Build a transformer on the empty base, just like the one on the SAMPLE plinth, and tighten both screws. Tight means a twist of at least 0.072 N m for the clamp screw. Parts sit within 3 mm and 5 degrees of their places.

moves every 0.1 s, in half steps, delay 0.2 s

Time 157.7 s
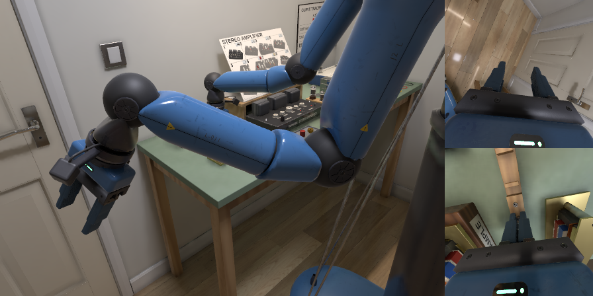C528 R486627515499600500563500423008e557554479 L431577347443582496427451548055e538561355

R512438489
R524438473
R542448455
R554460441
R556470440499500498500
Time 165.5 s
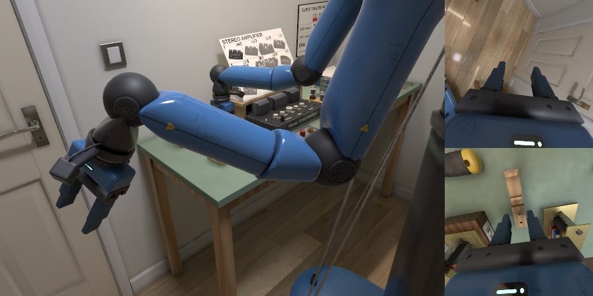C528 R492623520500600500563500423035e561556480 L431577347443582496427451548055e538561355

R500522500
R500520500
R500512500
hold
hold
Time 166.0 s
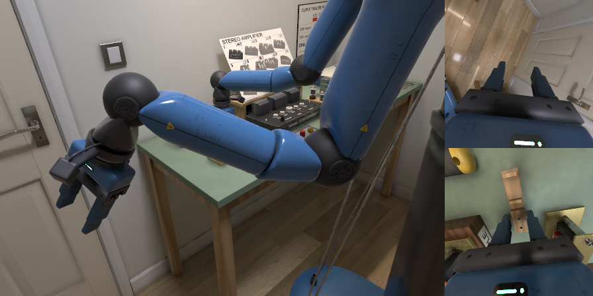C528 R492629520500600500563500423035e560556480 L431577347443582496427451548055e538561355

R500500500502500499465
hold
hold
hold
hold
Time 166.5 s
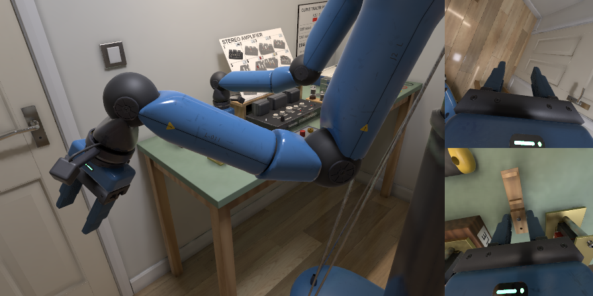C528 R492629520500600501563500423035e560555480 L431577347443582496427451548055e538561355

hold
hold
hold
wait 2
R500486500
R502472499
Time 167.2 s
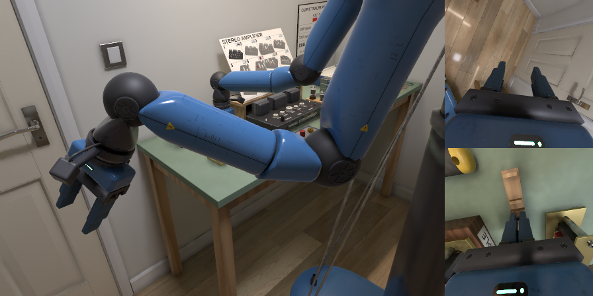C528 R492629520500600501563500423008e560555480 L431577347443582496427451548055e538561355

R502458499
R500446496
R496440480
R491442457
R486456432
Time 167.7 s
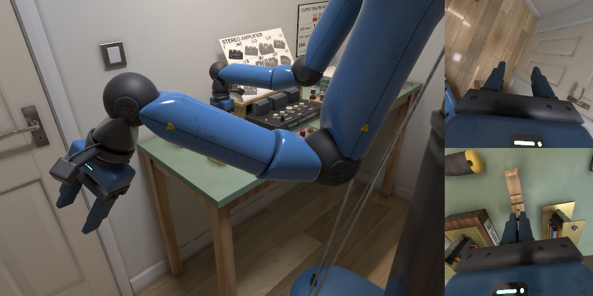C528 R492616518500600501563501422008e562557478 L431577347443582496427451548055e538561355

R484470411
R482478403
R481478406
R484482415
R488486427
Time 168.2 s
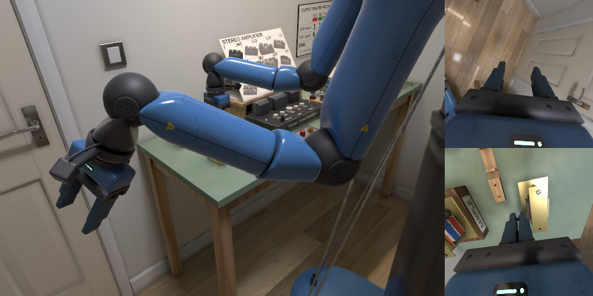C528 R488608497500600501563501423008e563558472 L431577347443582496427451548055e538561355

R491496450
R494506472
R498510488
R498510496
R500510500
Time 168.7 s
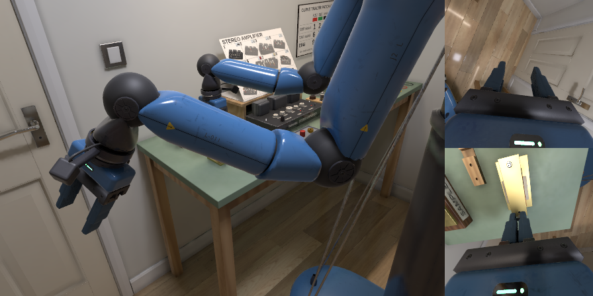C528 R485607482500600501563500422008e563559466 L431577347443582496427451548055e538561355

R500510500
R500508500
R500506500
R500504500
R502504499
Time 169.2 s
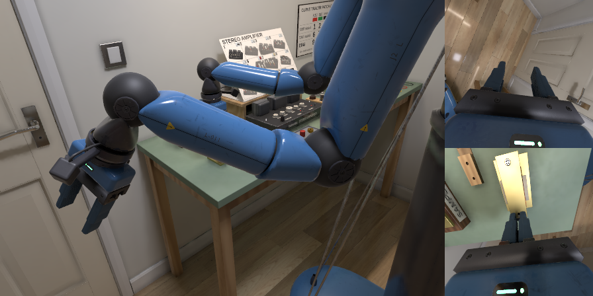C528 R485609482500600501563500423008e563559466 L431577347443582496427451548055e538561355

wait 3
R500500500
hold
R500502500
R500504500
R500504500498500501500
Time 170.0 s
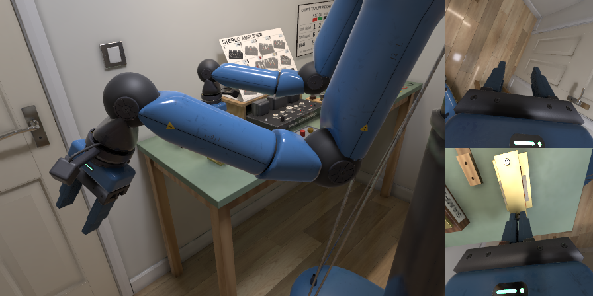C528 R485610482500600501563500423008e563559466 L431577347443582496427451548055e538561355

R500502500
R500502500
R501502502
R501502502
R500502500
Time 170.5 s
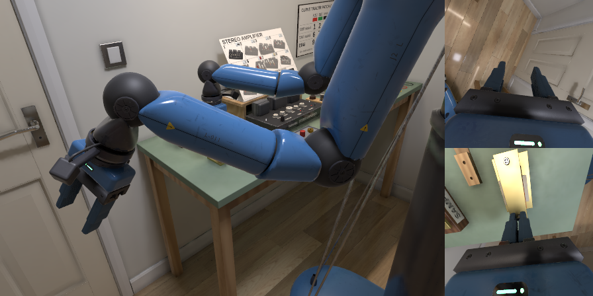C528 R485611482500600500563500423008e563559466 L431577347443582496427451548055e538561355

R499502498
hold
hold
R500502500
R500504500
hold
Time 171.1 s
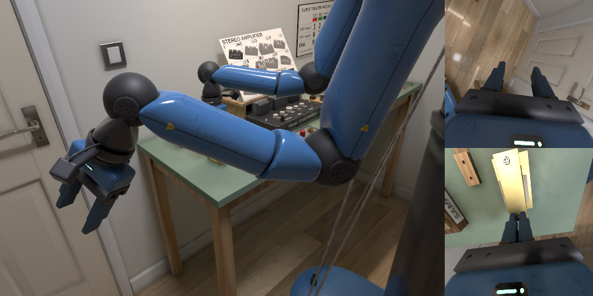C528 R485612482500600500563500423008e563559466 L431577347443582496427451548055e538561355

hold
R502500499
R502502499
hold
R500504500
R500506500
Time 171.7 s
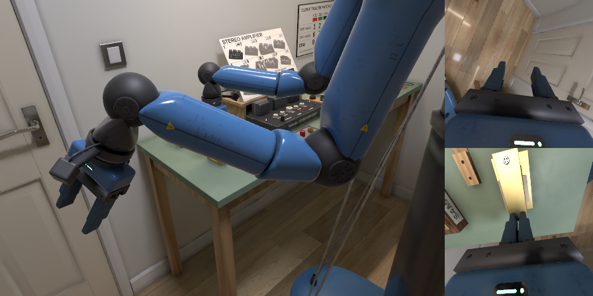C528 R485613482500600500563500423008e563559466 L431577347443582496427451548055e538561355

R500504500
R500502500
hold
hold
hold
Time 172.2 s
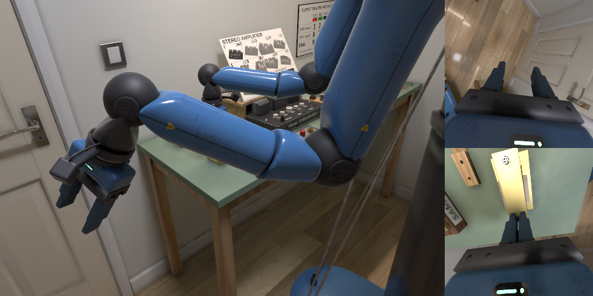C528 R485614482500600500563500423008e563559466 L431577347443582496427451548055e538561355

R500504500500500500515
hold
hold
R500502500
hold
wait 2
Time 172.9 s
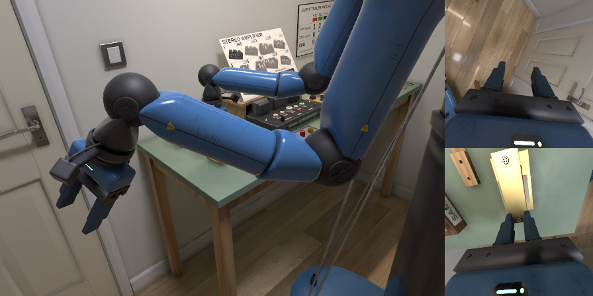C528 R485614482500600500563500423023e563559466 L431577347443582496427451548055e538561355

hold
R500488500
R500474504500498500505
R502462524504488503500
R503458551507474505513
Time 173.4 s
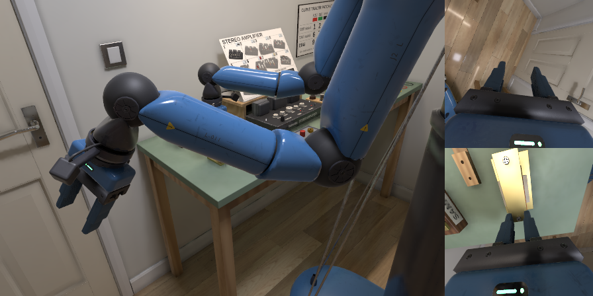C528 R485611483500600500564500423023e563559467 L431577347443582496427451548055e538561355

R506466579512460505500
R507478601516448505507
R506486608518444504500
R507488610518444504506
R507496610521446505500
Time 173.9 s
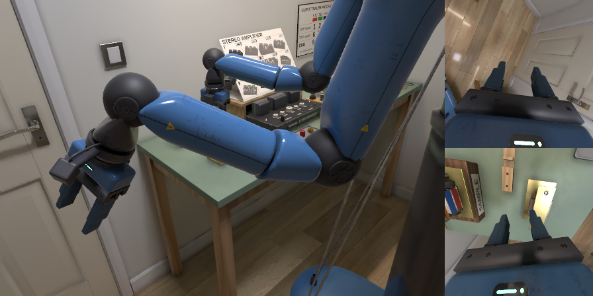C528 R486603505493599510588511455043e564559471 L431577347443582496427451548055e538561355

R507504610522446502500
R506512608522446499500
R505518606524446498503
R507528605526448497500
R506534604526450497500
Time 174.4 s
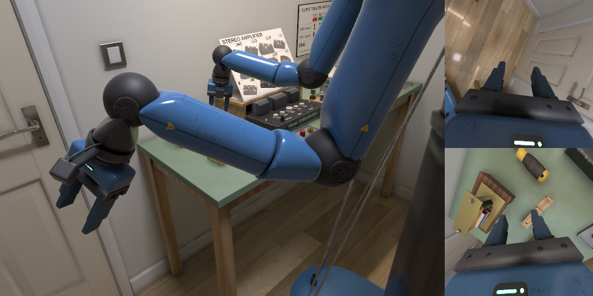C528 R488604532484596522599516503052e565558478 L431577347443582496427451548055e538561355

R508536598525452496500
R507536594525454496500
R504534580522462495500
R504532562518472495500
R502530538512482498500
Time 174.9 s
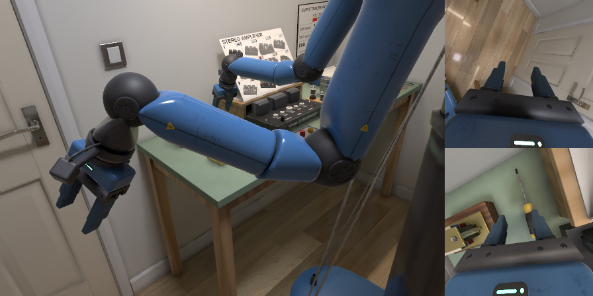C528 R489615562475590535585504552052e564554488 L431577347443582496427451548055e538561355

R500528516506492499500
R499522503
R500514500
R499510498
R500508500
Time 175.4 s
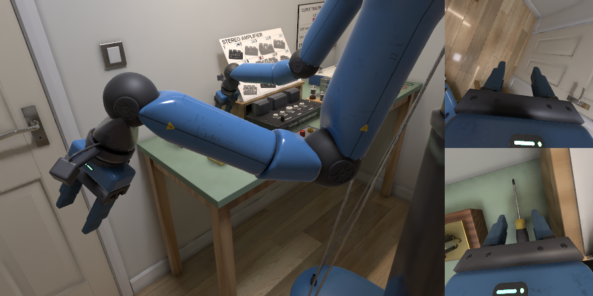C528 R490622567473589537581500559052e562553491 L431577347443582496427451548055e538561355

hold
R500500500
hold
hold
R499510498
R499524498
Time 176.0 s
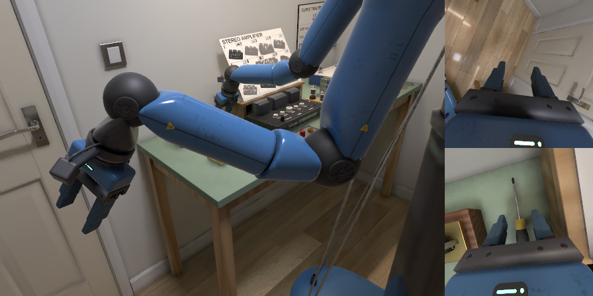C528 R490623567473589538581500559052e562553491 L431577347443582496427451548055e538561355

R499532498500498500500
R499532498
R500526500
R500516500
R500506500
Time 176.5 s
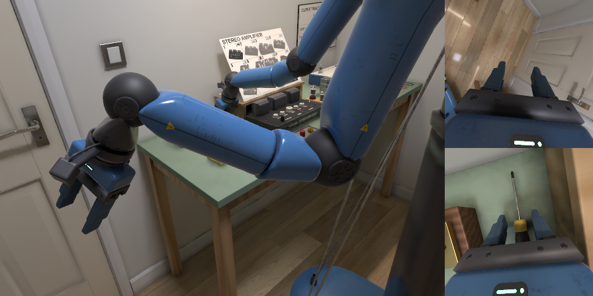C528 R489630567473589537580500560052e560551493 L431577347443582496427451548055e538561355

R502502499
hold
R500500500500500500460
R500500500500500500460
R500498500500500500460
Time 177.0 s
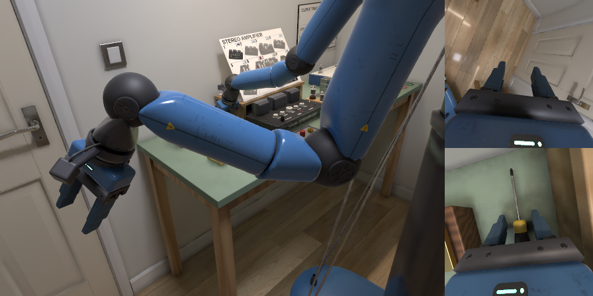C528 R489632567473589537580500560052e559551494 L431577347443582496427451548055e538561355

hold
R500500500500500500464
hold
hold
hold
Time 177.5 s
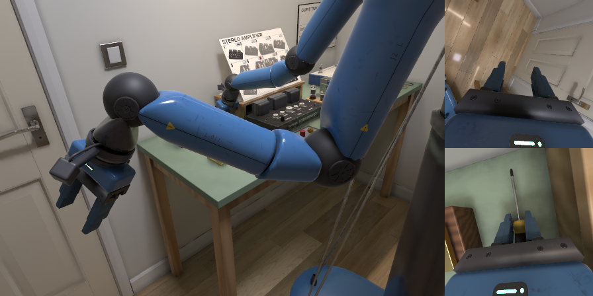C528 R489631567473589537580500560026e559551494 L431577347443582496427451548055e538561355

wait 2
R500490500 L513496520509496500500
R501476497499502503500 L526492545518490499497
R499460482495504507500 L540488569529484498500
R498450462491508512500 L550486589538478498500
R495450437483512523500 L558484598541476496500
R491456416476518531500 L559484600543478495500
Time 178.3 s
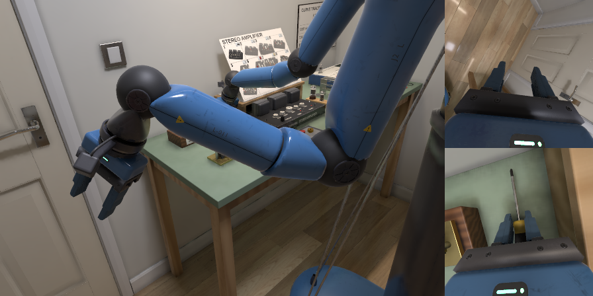C528 R489627565471589536581503558026e562553491 L436576356443582502423446535055e542562356

R491460407471520531500 L559484600544478492500
R489460404469518531500 L556484599542478489500
R491460403468518529500 L555484602543478486500
R492462405467518527500 L557484601542478484497
R492460405463518524500 L559484600541478483500
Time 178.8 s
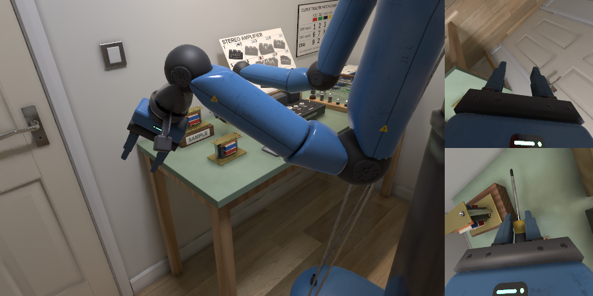C528 R487614543453585523584536540026e575561477 L452571384445581522417445495052e552564359

R493460404461516521500 L560484599540478481500
R492460402459516517500 L559484600538478477500
R493460404458516516500 L559484600537480476500
R492460405457514512500 L560484602536480474500
R493460408456514510500 L560484602534480470500
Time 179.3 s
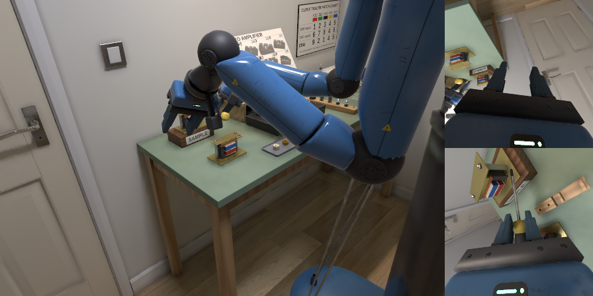C528 R485603516438578504578561509026e586564467 L468567412452578540415468459049e558565360

R494464417461512508500 L559482600531480469500
R495470428464508506500 L560482599530482468500
R496474438470506503500 L560484599531482465500
R498478451476506502500 L556486595529482466500
R497484465483504502500 L543492584522486474500
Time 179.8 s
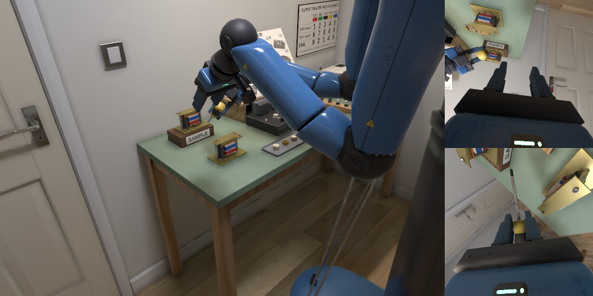C528 R484592491431570482572564473026e593565461 L486562442464574557423512437049e555564365

R498490476489502501500 L527502567515490481500
R501494488494502501500 L510512547509496488500
L497518529
L493514517
R500500500 L494510510
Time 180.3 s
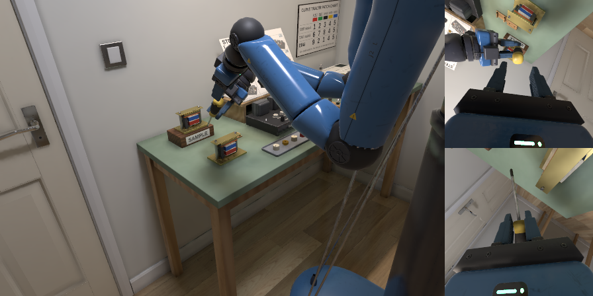C528 R484589484429567476570561463026e594565460 L494563460472571565435535433049e553563370

hold
L501500502
hold
hold
hold
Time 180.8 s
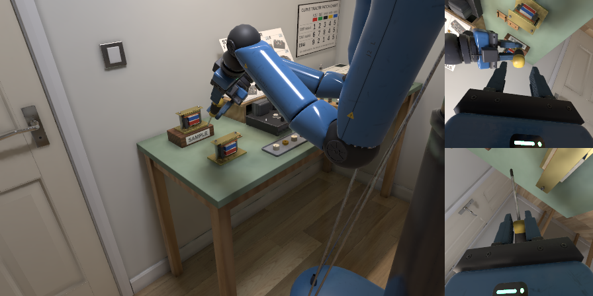C528 R484589484429567476570561464026e594565460 L493565462472571565434535433049e553563370

L498508505
L495516512
L492524518
L488530525
L490532528
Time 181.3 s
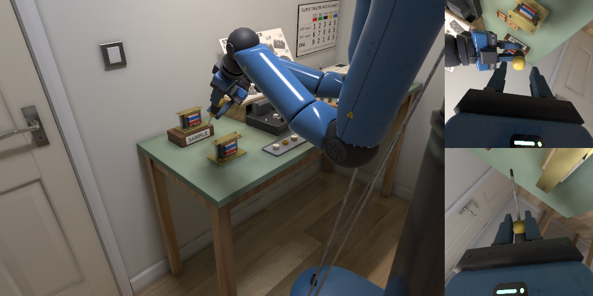C528 R484589484429567476570561464026e594565460 L492568465472571565434535433049e553563371

L490530528
L489528526
L489528526
L491526525
L490524524
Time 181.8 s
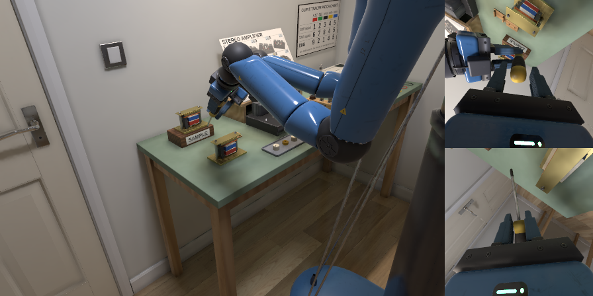C528 R484589484429567476570561464026e594565460 L489576472472571565434535433049e551562374

L492520518
L495512512
L498504505
hold
hold
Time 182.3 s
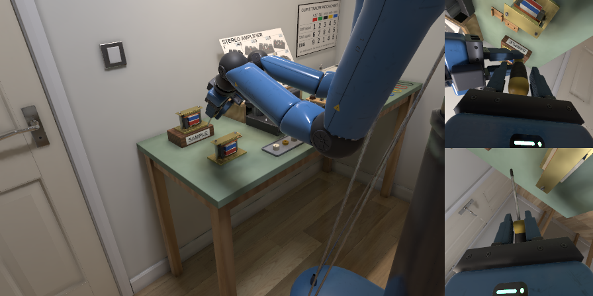C528 R484589484430567476570561464026e594565460 L487582477472571565434535433049e549561377

L499500498500500500460
L499500498500500500460
L500500500500500500460
L500500500500500500461
L502500499
hold
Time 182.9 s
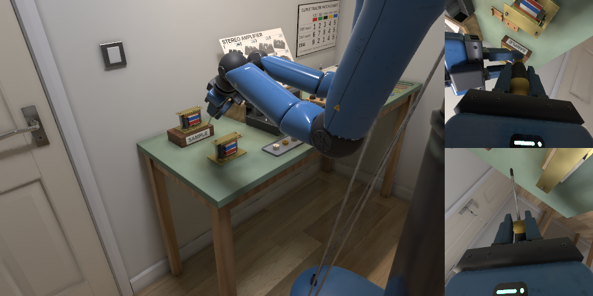C528 R484589484429566477570562463026e595565460 L487582477472571565435536433031e549561377

hold
R500498500501498497500
hold
hold
hold
R500500500500498500524
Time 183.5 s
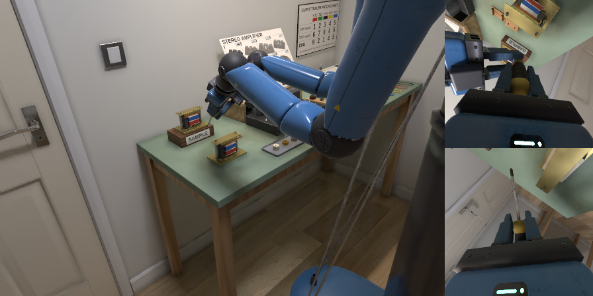C528 R484589484429567477570561463026e594565460 L487582477472571565435536433031e549561377

hold
hold
hold
hold
hold
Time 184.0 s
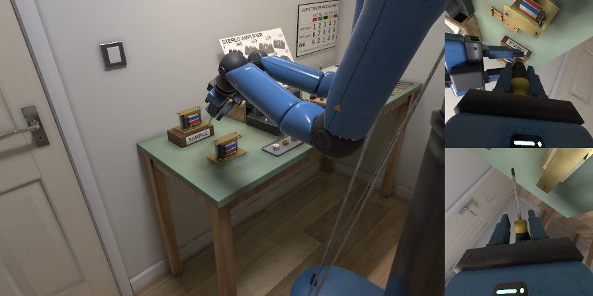C528 R484589484429567476570561464050e594565460 L487582477472571565434535433030e549561377

hold
hold
R511488503
R524476507 L500498500
R541462512
R553452522502500499500
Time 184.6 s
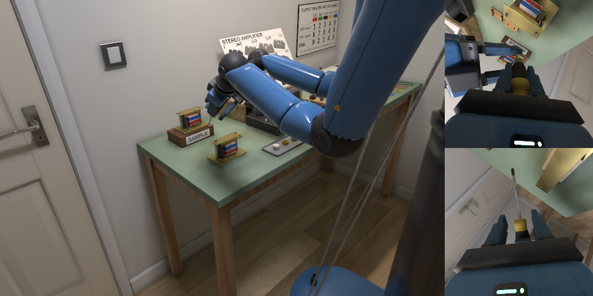C528 R486587485430567476570561464050e595565460 L487582477472571565434535433030e549561377

R556462549519500497500 L501494502497492490500
R556478579536500494500 L497492504491484480500
R552490597545502491500 L497488506486472469500
R549496608550500487500 L497484511481460460500
R549498612551498481500 L495480512476454456500
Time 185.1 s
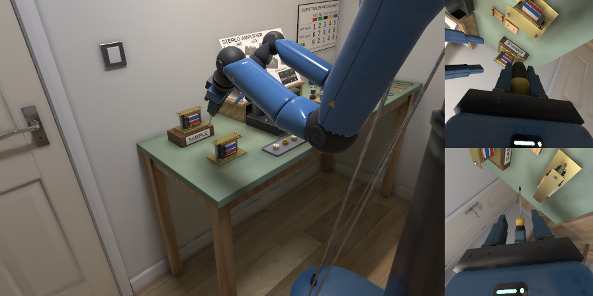C528 R501578501432573493572565478050e598565457 L486580478475578557449540424030e545559383

R549498612550498480500 L496478509473450458500
R550500609546498475500 L497478506473448462500
R550498605541498471500 L497476506471446468500
R546496593537498471500 L498476508470446471500
R542496582530498472500 L496478509471446475500
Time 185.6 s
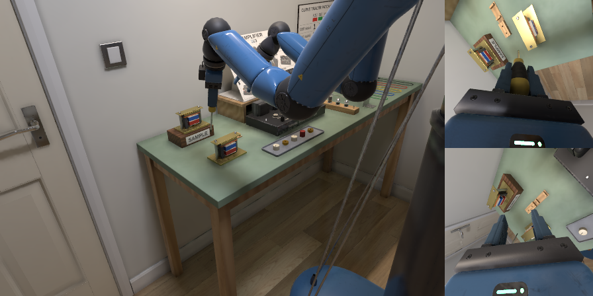C528 R515578531448582525585552507050e593565462 L485575480489596526506527404030e533546403

R534498568523498476500 L497484506472452481500
R528498555519498481500 L497492504477460487500
R519498540515498485500 L499504503487476493500
R513498525510498490500 L501510502496492497500
R508496511506500494500 L502510499
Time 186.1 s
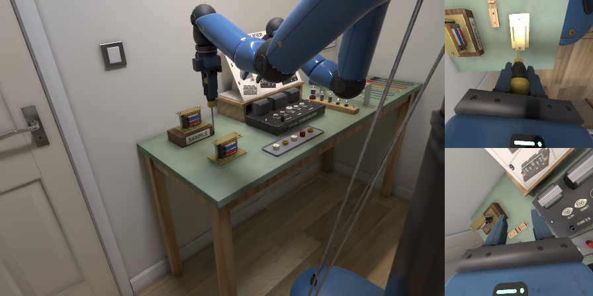C528 R523578548463583541593532518050e589564467 L484572482499600501546501411030e527533415

L501508497500500500500
L499506498
L500504500
L501504502
hold
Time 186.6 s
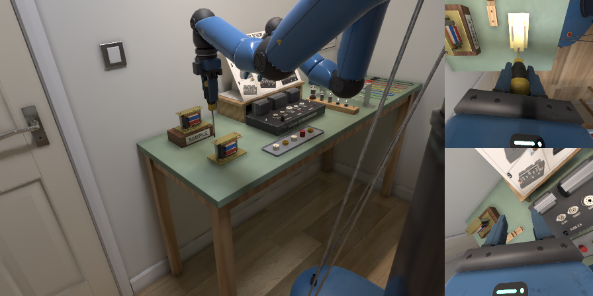C528 R524577550466583544594528519050e588564468 L484574482500600500547500412030e526532416

L500500500
hold
hold
L503502496
L503504496
L503504496
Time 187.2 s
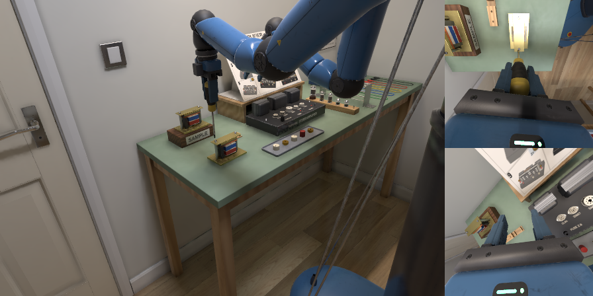C528 R524577550466583544594528519050e588564468 L484575482500600500547500412030e526532416

L501504497
L502506499
L500506500
L500506500
L500504500
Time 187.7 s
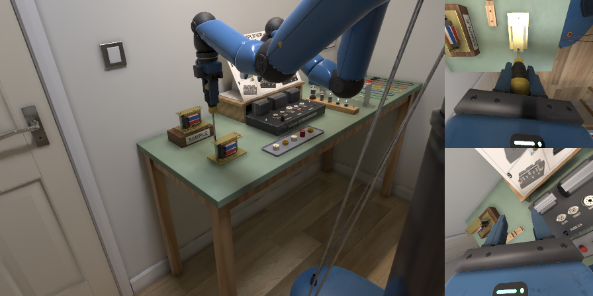C528 R524577550466583544594528519050e588564468 L485577482500600500547500412030e527533415

L502504499
hold
L500502500
L500502500
hold
hold
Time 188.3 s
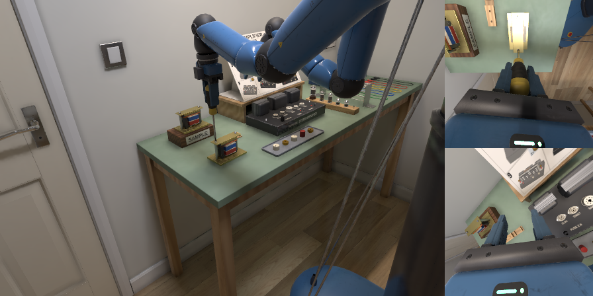C528 R524577550466583544594528519050e588564468 L485578482500600500547500412030e527533415

L499502498500548500500
L497504499500596500500
L498504501500612500500
L498504501500614500500
L498504501500614500500
L497504504500616500500
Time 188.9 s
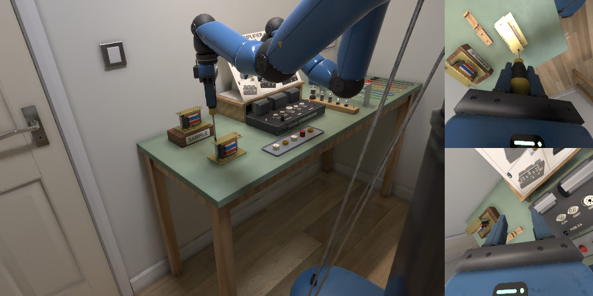C528 R524577550466583544594528519050e588564468 L485578482500600500481500402030e527533415

L499504503500616500500
L499504503500614500500
L499504503500614500500
L502504504500614500500
L502504504501614502500
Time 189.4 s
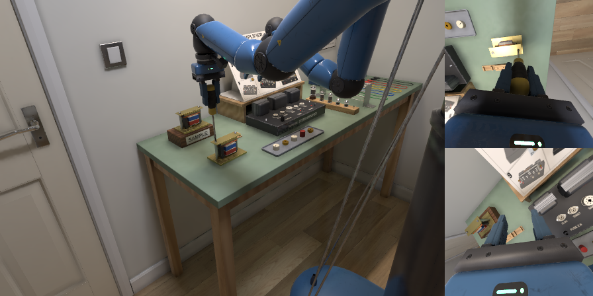C528 R524577550466583544594528519050e588564468 L484578482500600500401500483030e526532416

L502504504500616500500
L501504502502616499500
L503504501502614499500
L503504501500614500500
L504504500500614500500
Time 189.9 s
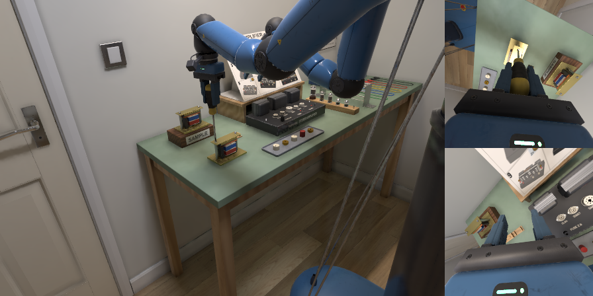C528 R524577550466583544594528519050e588564468 L485578483500600500440500580030e527532416

L504504498500614500500
L504504498500616500500
L502504499499616498500
L501502497499606498500
L501500497502556499500
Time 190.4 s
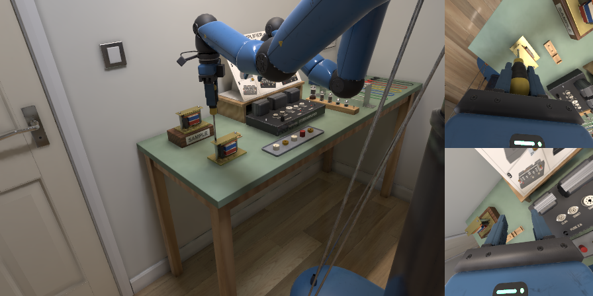C528 R524577550466583544594528519050e588564468 L485578483499600500534500594030e527533416

L502496499502504499500
L500492500500480500500
L501490502499466498500
L501492502499436498500
L498494501500408500500
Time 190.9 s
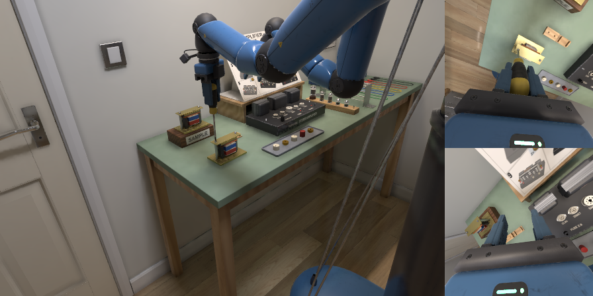C528 R524577550466583544594528519050e588564468 L485577482500600500556500583030e527533415

L498496501500396500500
L498498501500394500500
L497500499500394500500
L497498499500394500500
L497498499500394500500
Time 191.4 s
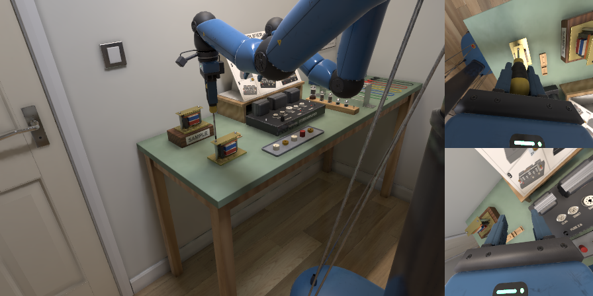C528 R524577550466583544594528519050e588564468 L485576483500600500459500591030e527532416

L497498499500394500500
L499500498500394500500
L499500498500394500500
L499500498500394500500
L499498498500392500500
